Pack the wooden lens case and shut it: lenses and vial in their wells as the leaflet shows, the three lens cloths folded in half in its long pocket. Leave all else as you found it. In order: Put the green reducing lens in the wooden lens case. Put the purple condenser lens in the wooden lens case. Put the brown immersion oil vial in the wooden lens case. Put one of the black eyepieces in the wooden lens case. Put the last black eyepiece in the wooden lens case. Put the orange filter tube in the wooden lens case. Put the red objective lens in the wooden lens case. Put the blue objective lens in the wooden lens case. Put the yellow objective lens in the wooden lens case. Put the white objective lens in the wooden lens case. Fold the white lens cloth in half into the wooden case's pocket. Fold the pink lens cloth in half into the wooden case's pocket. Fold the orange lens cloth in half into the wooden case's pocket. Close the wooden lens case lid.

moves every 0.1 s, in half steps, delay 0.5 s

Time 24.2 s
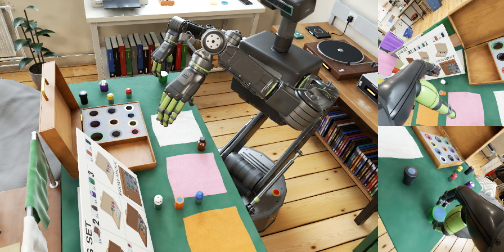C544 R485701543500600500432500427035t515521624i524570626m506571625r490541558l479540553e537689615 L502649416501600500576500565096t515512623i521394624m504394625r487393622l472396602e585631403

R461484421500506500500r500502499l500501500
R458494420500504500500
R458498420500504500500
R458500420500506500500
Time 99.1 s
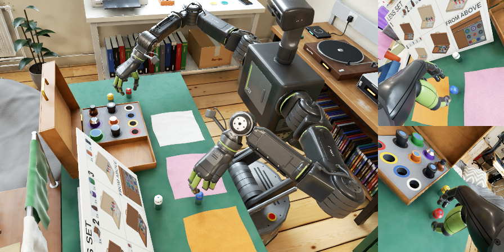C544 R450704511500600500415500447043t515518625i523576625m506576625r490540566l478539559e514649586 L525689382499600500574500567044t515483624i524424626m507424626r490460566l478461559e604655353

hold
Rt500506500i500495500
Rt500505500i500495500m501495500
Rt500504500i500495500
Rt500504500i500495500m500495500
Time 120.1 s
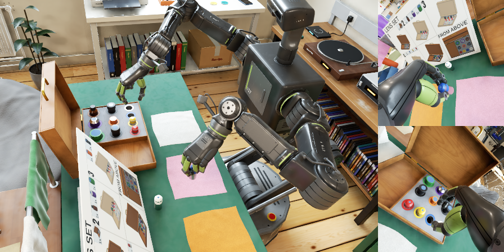C544 R461683475498600496409496458041t515519624i524574625m506575625r490540566l478539559e506633564 L514683395500600500578500563016t515472624i524441625m507440625r490457556l478458551e585647358

R503494567500470500500e531520552 L452498570500512500500
R502494565501470502500 L452498570500512500500
R505494566503470501500 L452496570500514500500
R505494566503470501500 L452496570498514501500
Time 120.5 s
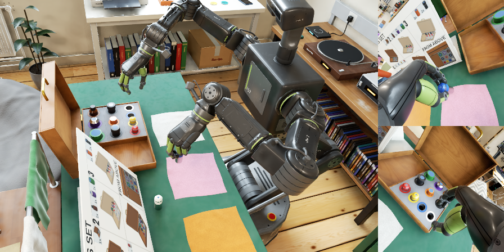C544 R461682490498600496421496438041t515519624i524574625m506575625r490540566l478539559e512639578 L503683410500600499584500555016t515472624i524441625m507440625r490457556l478458551e569644365

R504494564503468501500 L452496570499514503500
R504494564502468499500 L452498570501512502500
R504494564502468499500 L454498569500512500500
R504494564503470501500 L454498569500514500500
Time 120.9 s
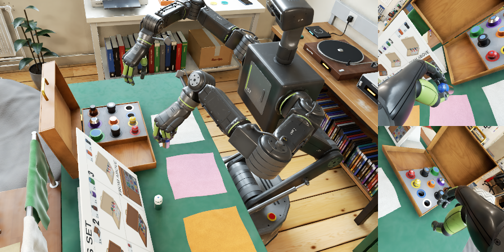C544 R461681504499600497437497422041t515519624i524574625m506575625r490540566l478539559e518644589 L492683425501600499589500546016t515472624i524441625m507440625r490457556l478458551e556643375

R505494563503470501500 L452498570501514502500
R505492559503472501500 L453498567499512503500
R505494550502474499500 L453496567499512503500
R504496537500480500500e504496503 L454496569501512502500
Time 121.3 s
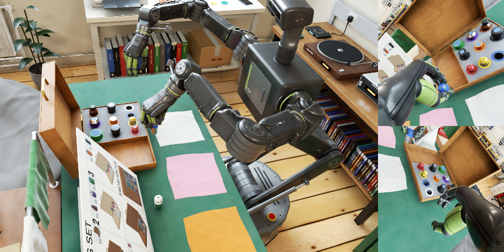C544 R462681518500600498457498410041t515519624i524574625m506575625r490540566l478539559e522648594 L481683441501600498593500538016t515472624i524441625m507440625r490457556l478458551e545642388

R503496526501488502500 L454498569500510500500
R503496514503494501500 L455508564500508500500
R503498505 L459526557
R502498499 L472542541
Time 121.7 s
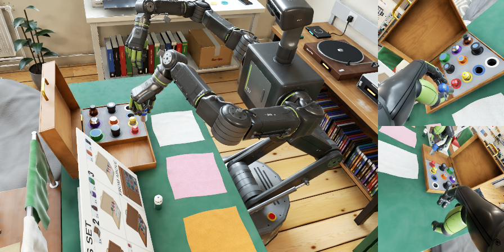C544 R462680532500600499478499403041t515519624i524574625m506575625r490540566l478539559e524651597 L470683456501600498596500528016t515472624i524441625m507440625r490457556l478458551e537642402

R502496499500500500500 L487550518
R504496498 L498546501
L504534498
L504518498
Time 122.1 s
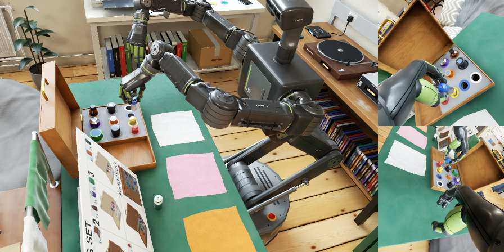C544 R463680537500600500486500401041t515519624i524574625m506575625r490540566l478539559e525650597 L460684470501600498598499521016t515472624i524441625m507440625r490457556l478458551e531644419

L502506499501500502500
hold
hold
L504496498
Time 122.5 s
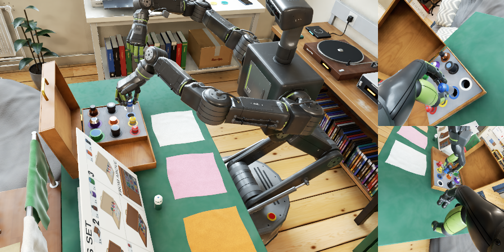C544 R463680537500600500486500401041t515519624i524574625m506575625r490540566l478539559e525650597 L456695474501600497598500521016t515472624i524441625m507440625r490457556l478458551e530649421

hold
R503498496
R503498494
hold
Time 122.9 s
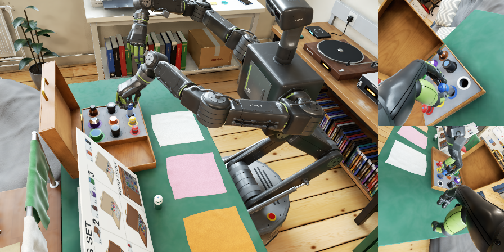C544 R463680537500600500486500401041t515519624i524574625m506575625r490540566l478539559e525650597 L456696474500600498598500521016t515472624i524441625m507440625r490457556l478458551e530650421

R504496498
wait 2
L504500498499500498500
L504502498496500497500
L505502497496500497500
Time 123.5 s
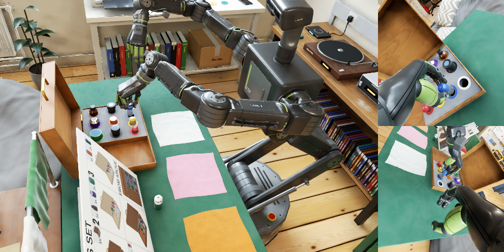C544 R463680536500600500486500401041t515519624i524574625m506575625r490540566l478539559e525650597 L456696474500600498598500521016t515472624i524441625m507440625r490457556l478458551e530650420

L505500497
L504498498499500498500
hold
hold
hold
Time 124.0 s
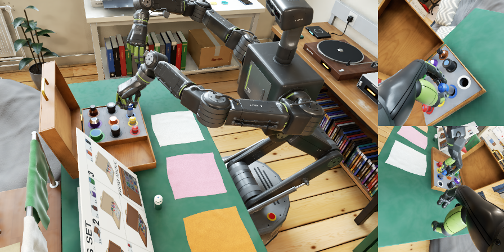C544 R463680536500600500486500401041t515519624i524574625m506575625r490540566l478539559e525650597 L457697474502600496598499521016t515472624i524441625m507440625r490457556l478458551e530650421

L504498498
hold
hold
Lt502484496i498507498
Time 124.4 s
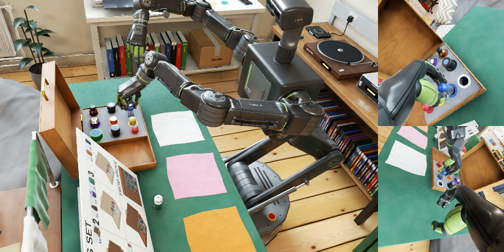C544 R463680536500600500486500401041t515519624i524574625m506575625r490540566l478539559e525650597 L457697474503600496598498521016t515472624i524441625m507440625r490457556l478458551e530650422

L504502498
L504504498
L502508499
L502508499
L502510499
L502510499
L504510498
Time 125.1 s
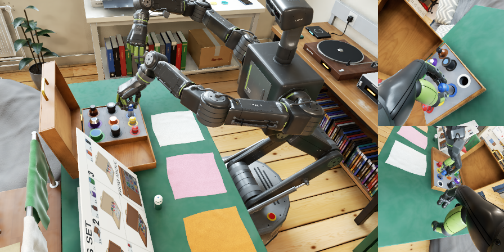C544 R463680536500600500486500401041t515519624i524574625m506575625r490540566l478539559e525650597 L457698474503600496598498521016t515471624i524441625m507440625r490457556l478458551e530650421

L504508498
hold
L502500499
hold
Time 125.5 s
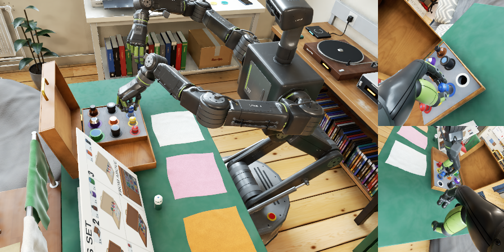C544 R463680536500600500486500401041t515519624i524574625m506575625r490540566l478539559e525650597 L457701474503600496598498521016t515471625i524441625m507439625r490457556l478458551e530652421

hold
hold
hold
L504498498
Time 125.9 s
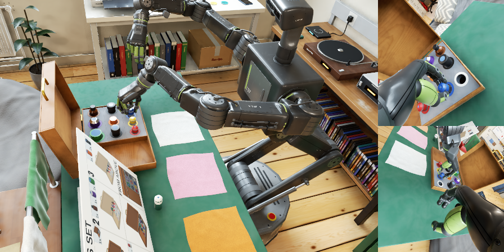C544 R463680536500600500486500401041t515519624i524574625m506575625r490540566l478539559e525650597 L457702474503600496598498521016t515471625i524441625m507439625r490457556l478458551e529652421

L504498495
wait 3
Lt501492498i499504499m500504499
Lt500501500i500501500m500501500
Lt500502500i500498500m500498500
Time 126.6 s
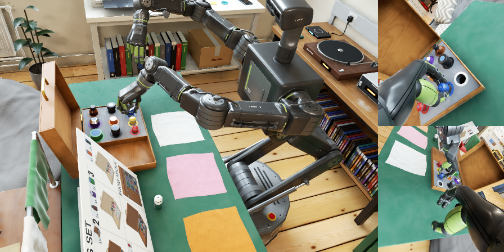C544 R463680536500600500486500401041t515519624i524574625m506575625r490540566l478539559e525650597 L457703474503600496598498521016t515471625i524441625m507439625r490457556l478458551e530652421

Lt500504500i500496500m500496500
Lt500509499i500488499m500488499r500501502l500501501
Lt500510499i500485499m500487499r500500504l500500503
Lt500505500i500490500m500491500r500501504l500501504
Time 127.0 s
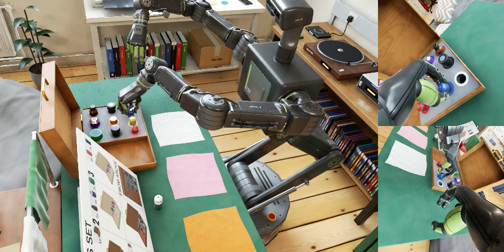C544 R463680536500600500486500401041t515519624i524574625m506575625r490540566l478539559e525650597 L457703474503600496598498521017t515472625i524440626m507439626r490457556l478458551e530652421

Lm500497500r501503504
Lt500498500r500503504l501503504
Lr500502504l501502503
Lr500500502l501501503
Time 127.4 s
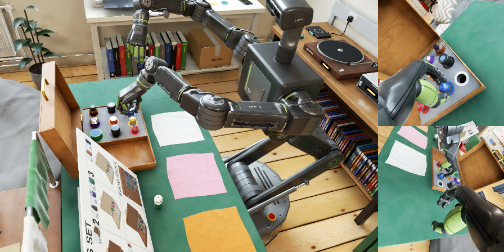C544 R463680536500600500486500401041t515519624i524574625m506575625r490540566l478539559e525650597 L457703473503600496598498522032t515479624i524433625m507431625r490458557l478459552e530652421

Lr500500502
Lr500499501
Lr500499501l500500501
Lr500499501
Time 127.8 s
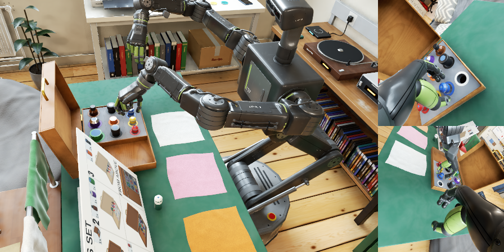C544 R463680536500600500486500401041t515519624i524574625m506575625r490540566l478539559e525650597 L457703473503600496598498522041t515481624i524425625m507425625r490461563l478461557e530652421

L502490499t500501500i500499500m500499500
L504474498
L504452498
L504432495
L512430477501498502500
L524446448501492502500
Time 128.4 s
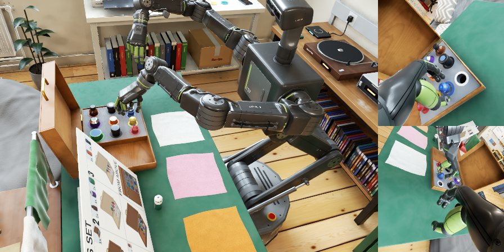C544 R463680536500600500486500401041t515519624i524574625m506575625r490540566l478539559e525650597 L457702473503600496598498521041t515481624i524425625m507425625r490460566l478461560e530652421

L533466427503486501500
L537484418502484499500
L538496415500484500500
L538498415500486500500
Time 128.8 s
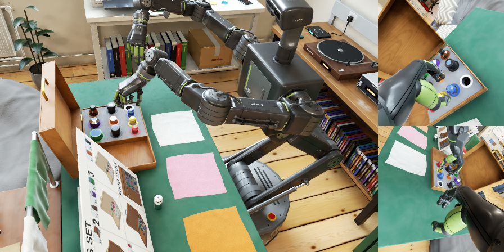C544 R463680537500600500486500401041t515519624i524574625m506575625r490540566l478539559e525650597 L458690472502600496598499522042t515482624i524424625m507425625r490460566l478461560e531646419

L539496417500486500500
L539496414500484500500
L539496414503484501500
L539498414503484501500
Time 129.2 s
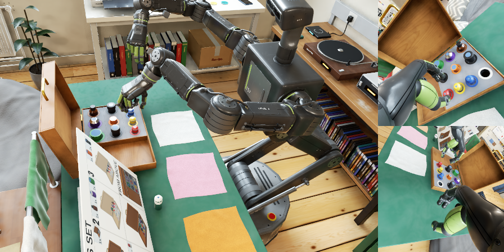C544 R463680536500600500486500401041t515519624i524574625m506575625r490540566l478539559e525650597 L465686455502600497595499533042t515482624i524424625m507424625r490460566l478461560e536643404

L539498414500484500500
L538498415500484500500
L538496415500484500500
L538496415500484500500
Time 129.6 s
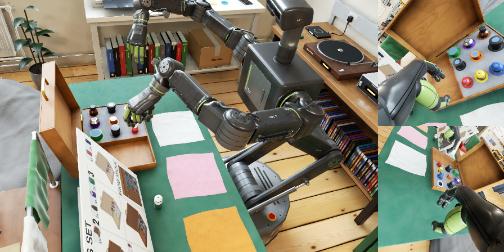C544 R463680536500600500486500401041t515519624i524574625m506575625r490540566l478539559e525650597 L474686437501600498590500543042t515482624i524424625m507424625r490460566l478461560e544643389

L535498414501484502500
L531498412503484501500
L526498410502486499500
L520498409500486500500
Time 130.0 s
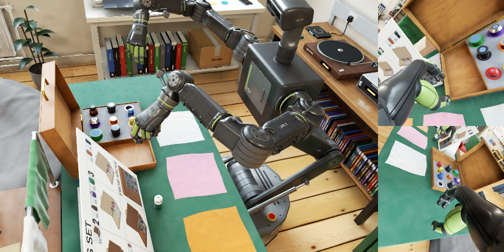C544 R463680536500600500486500401041t515519624i524574625m506575625r490540566l478539559e525650597 L482686419500600499585500553042t515482624i524424625m507424625r490460566l478461560e554643376

L518500408500488500500
L516500409500492500500
L515504416
L514510430
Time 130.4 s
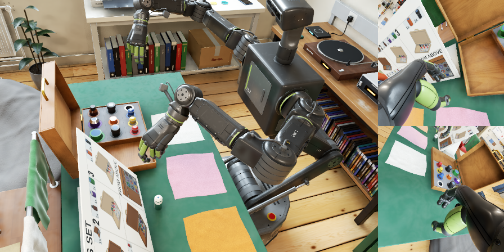C544 R463680536500600500486500401041t515519624i524574625m506575625r490540566l478539559e525650597 L488686401500600500578500563042t515482624i524424625m507424625r490460566l478461560e566646367

L511516453
L505520479
L501518497
hold
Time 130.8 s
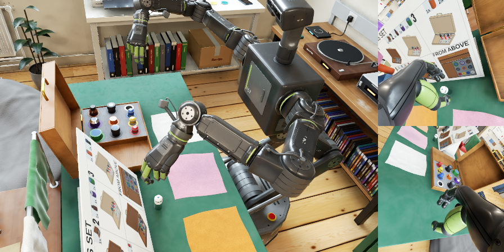C544 R463680536500600500486500401041t515519624i524574625m506575625r490540566l478539559e525650597 L491686382500600500574500567042t515482624i524424625m507424625r490460566l478461560e576648361

hold
hold
L502506499
L500518500
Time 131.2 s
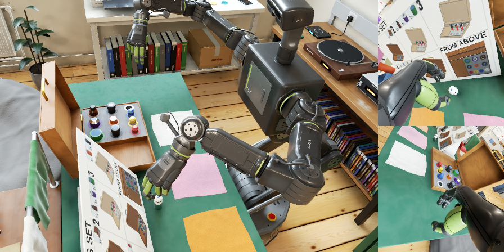C544 R463680536500600500486500401041t515519624i524574625m506575625r490540566l478539559e525650597 L492690376500600500574500567042t515482624i524424625m507424625r490460566l478461560e580651359

L500532500
L500538500
L502538499
L502534499
L503524501
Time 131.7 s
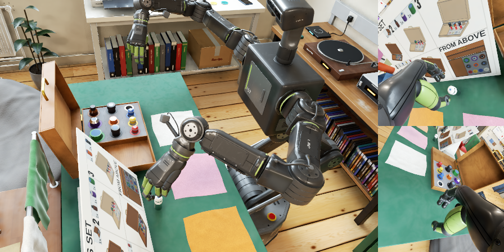C544 R463680536500600500486500401041t515519624i524574625m506575625r490540566l478539559e525650597 L492692376500600500574500567042t515482624i524424625m507424625r490460566l478461560e580652359

L503516501
hold
hold
hold
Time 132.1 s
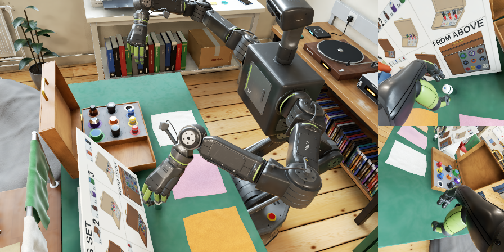C544 R463680536500600500486500401041t515519624i524574625m506575625r490540566l478539559e525650597 L492700376500600500574500567042t515482624i524424625m507424625r490460566l478461560e580655358

hold
Lt500496500i500505500m500505500
hold
Lt500496500i500505500m500505500
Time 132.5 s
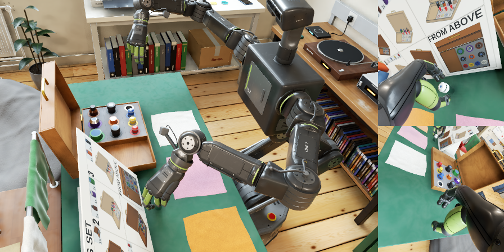C544 R463680536500600500486500401041t515519624i524574625m506575625r490540566l478539559e525650597 L492703376500600500574500567042t515482624i524424625m507424625r490460566l478461560e580656358

Lt500497500i500505500m500505500
Lt500497500i500505500m500505500
Lt500497500i500505500m500505500
Lt500497500i500505500m500505500
Lt499497500i500505500m500505500
Lt499496500i500505500m500505500
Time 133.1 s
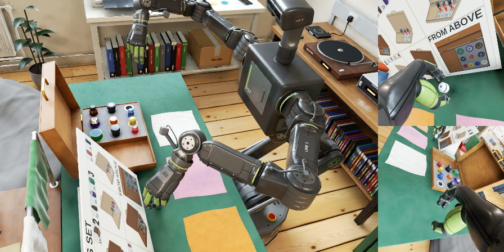C544 R463680536500600500486500401041t515519624i524574625m506575625r490540566l478539559e525650597 L492703376500600500574500567033t515478624i524430625m507430625r490460566l478461560e580656358

Lt500502500i500506500m500505500
Li500506500m499500500
Lt500496499i499501499m499502499
Lt501487498i499501499m500504498r500500498l501499498
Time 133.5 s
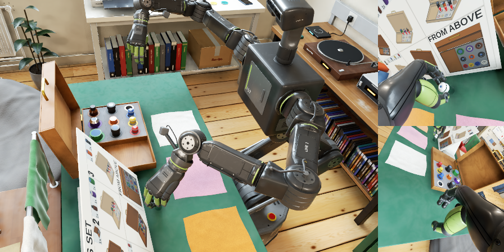C544 R463680536500600500486500401041t515519624i524574625m506575625r490540566l478539559e525650597 L492703376500600500574500567023t516474624i524436626m507436625r490460566l478461560e580656358

Lt501485497i499502498m500505498r500500497
Lt501491498m500504498l501500497
Lt500491498i499505498m500506498r500500497l501500497
Lr500500497
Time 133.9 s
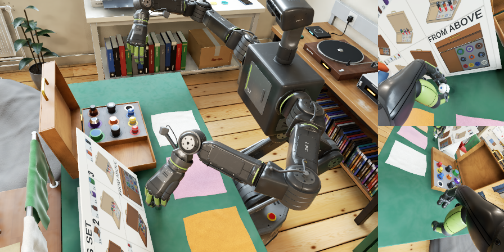C544 R463680536500600500486500401041t515519624i524574625m506575625r490540566l478539559e525650597 L492703376500600500574500567020t515476624i524442626m506439626r490460566l478461560e580656358

Lr500500497l500500498
Lt501490498r500500497l500500498
L502496499t501489497m499506497l500500498
L503484501i499505499r500499497l500499498
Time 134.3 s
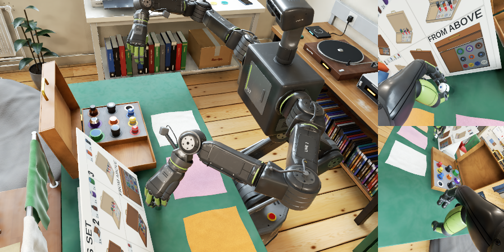C544 R463680536500600500486500401041t515519624i524574625m506575625r490540566l478539559e525650597 L492703376500600500574500567017t515472624i524440625m506439625r490460563l479461557e580656358

L504466500l500499498
L508442502t500489497i499506498
L509424504t500488497m500507497r499499499l500499499
L506418515t500487497i499507498l500499499
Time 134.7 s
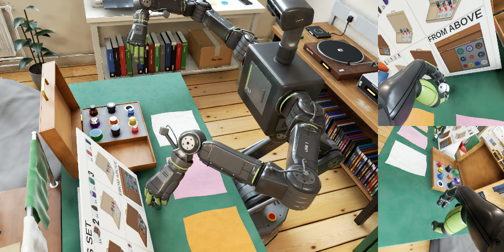C544 R463680536500600500486500401041t515519624i524574625m506575625r490540566l478539559e525650597 L492703376500600500574500567017t515472624i524440625m507439626r490460560l479461554e580656358

L501422527500502500500i499506498
L489446550500510500500r500499499
L478472572500516500500
L472490582500520500500
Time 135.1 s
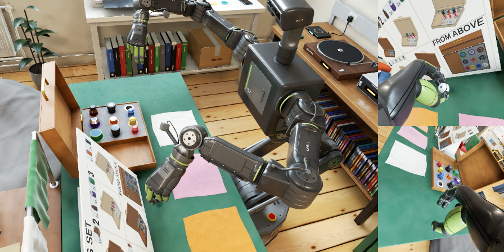C544 R463680536500600500486500401041t515519624i524574625m506575625r490540566l478539559e525650597 L493695376500600500574500567017t515472624i523440625m506440625r490459557l479459552e580652358

L471496584500522500500e454484528
L471498584502522499500
L472496582502522499500
L473498583500522500500
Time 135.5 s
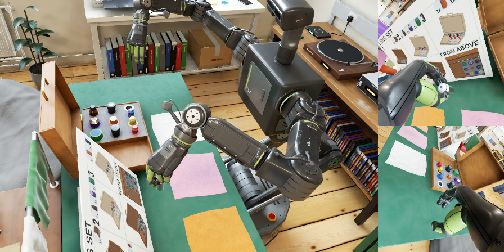C544 R463680536500600500486500401041t515519624i524574625m506575625r490540566l478539559e525650597 L491681384500600500577500564017t515472624i524440625m506440625r490458556l478459551e574647362

L471498584500522500500
L470498583500522500500
L472498582502522499500
L472498582502522499500
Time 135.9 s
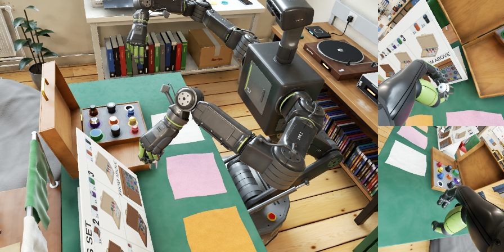C544 R463680536500600500486500401041t515519624i524574625m506575625r490540566l478539559e525650597 L485681402501600501586499551017t515472624i524440625m506440625r490458556l478459551e564644368

L472498582500522500500
L472498582500522500500
L473498583500522500500
L472498582501522502500
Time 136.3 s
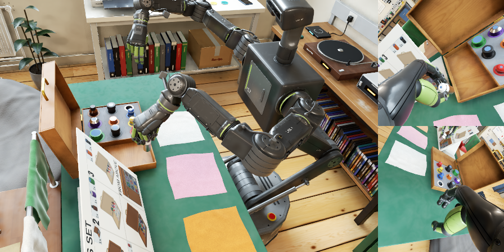C544 R463680536500600500486500401041t515519624i524574625m506575625r490540566l478539559e525650597 L478681420501600500593499536017t515472624i524440625m506440625r490458556l478459551e554643377

L470496583503522501500
L472496582502522499500
L472498582500522500500
L472498582501522502500
